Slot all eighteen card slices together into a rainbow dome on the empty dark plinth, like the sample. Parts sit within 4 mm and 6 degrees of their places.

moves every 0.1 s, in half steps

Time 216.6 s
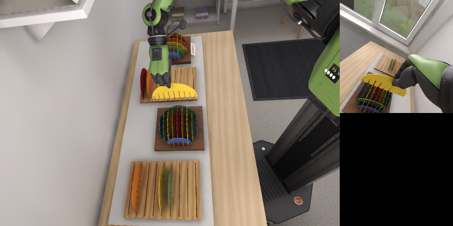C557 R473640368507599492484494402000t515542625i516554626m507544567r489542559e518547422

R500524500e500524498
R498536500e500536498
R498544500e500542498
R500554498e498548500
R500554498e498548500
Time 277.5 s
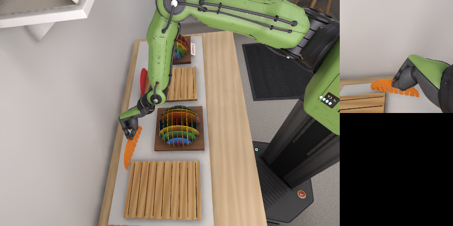C557 R430672334480582446407502537000t515538625i517551625m507545567r490542559e488570375

hold
R500496498494504496500
R500490498486510493500
R498482500478516489500
R498480498469522485500
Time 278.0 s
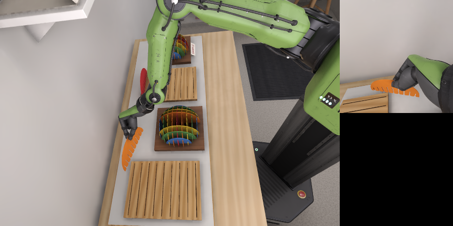C557 R429670333481577440410511543000t515538625i517551625m507545567r490542559e489569377

R496480498465526481500
R496482498463528479500
R496484498463530477500
R496484500465530477500
R496486500467528477500
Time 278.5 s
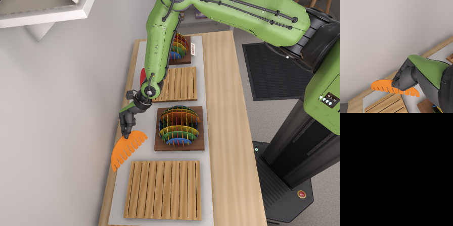C557 R428665332476560424427540555000t515538625i517551625m507545567r490542559e491568382

R498488502467530475500
R498488502467530475500
R498488502469530475500
R498490502469530475500
R498490504469532473500
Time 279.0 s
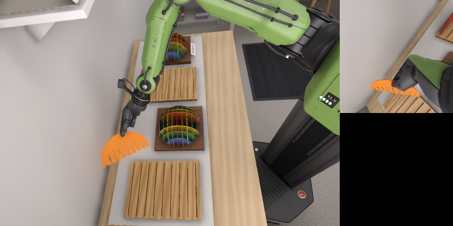C557 R427661333464541416458573554000t515539625i517551625m507545567r490542559e492567385

R498490504471532473500
R498492506471532473500
R500492506473532471500
R500492506473532471500
R500492506475532471500
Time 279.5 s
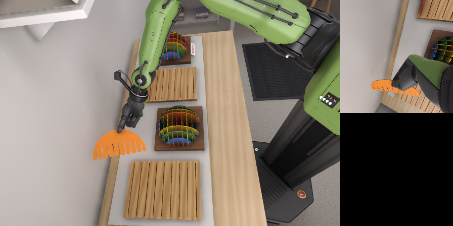C557 R426658334450531419491591541000t515539625i517551625m507545567r490542559e494566388

R502494506475532469500
R504494506477532469500
R504494506477532469500
R504494508479532467500
R506496508479534467500
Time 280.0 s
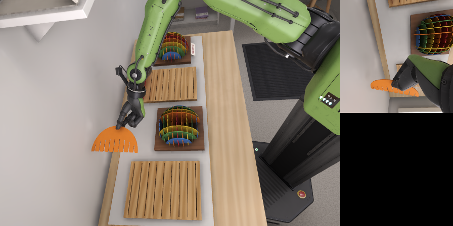C557 R426657337435532431531594514000t515539625i517551625m507545567r490542559e495565390

R508496508481534467500
R510496508481532465500
R510494508483532465500
R510494506485532465500
R512494506487532464500
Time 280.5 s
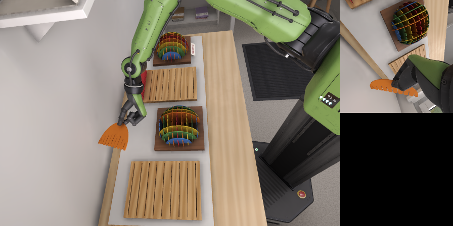C557 R429656339428544446559579485000t515539625i517551625m507545567r490542559e496565392

R516494507487532464500
R518494507487534462500
R518494507489534462500
R518492507491532462500
R520492507493532462500
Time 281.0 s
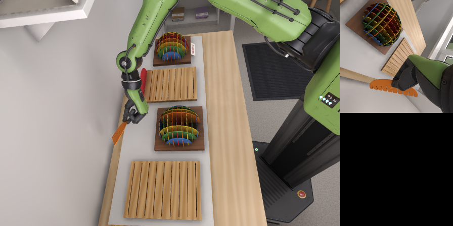C557 R433655342433564463573553457000t515539625i517551625m507545567r490542559e496564393

R522492507493532462500
R524490507495532460500
R526488507495532460500
R526488507497532460500
R526488507497532460500
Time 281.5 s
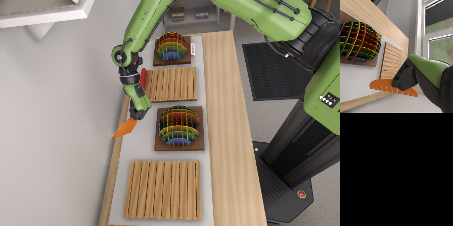C557 R441653345451584477571523433000t515539625i517551625m507545567r490542559e497563394

R528486505499532460500
R528484505501532460500
R530482507501532460500
R530480507503532460500
R530478507503532460500
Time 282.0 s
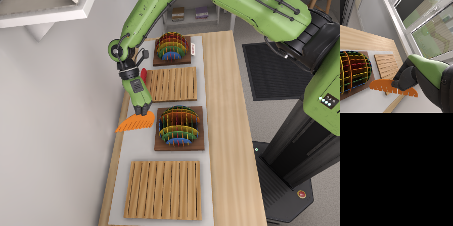C557 R449650347480597488552500414000t515539625i517551625m507545567r490542559e498564396

R530478507505530460500
R532480507505530460500
R532486507507530460500
R532492507509530460500
R532498507511530460500
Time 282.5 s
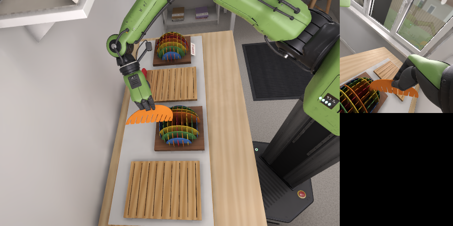C557 R459645349515599494523490403000t515539625i517551625m507545567r490542559e499564398

R532502509511530460500
R530504509511530460500
R530508509511528460500
R528516509511526462500
R524520509511524468500
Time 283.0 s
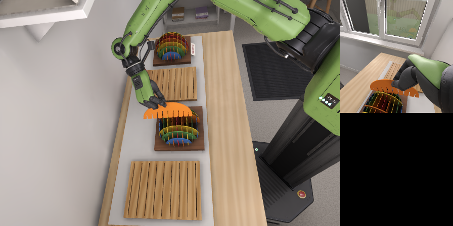C557 R468647351548587495494497400000t515539625i517551625m507545567r490542559e499568401

R518518507509518476500
R514514503507512484500
hold
R502500500502502498500
hold
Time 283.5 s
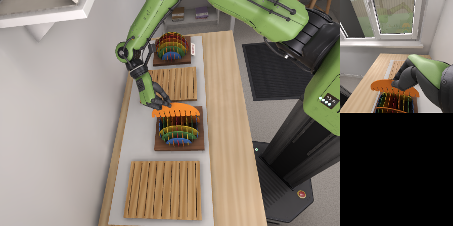C557 R471650352559580494485504401000t515539624i517551625m507545567r490542559e498571402

R500500500
R500500500500500502500
R500500500498500502500
R500500502498500502500
R500500502498500502500
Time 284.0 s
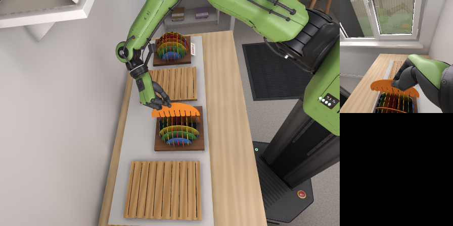C557 R471650352559581493484503401000t515539624i517551625m507545567r490542559e498571402

hold
hold
hold
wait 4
R502498500
hold
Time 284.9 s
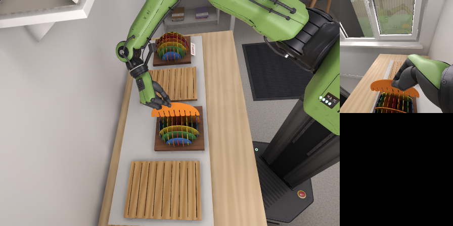C557 R471650352558581493484502401000t515539624i517551625m507545567r490542559e499571403

hold
hold
hold
R500508498e500508498
R500520498e500522498
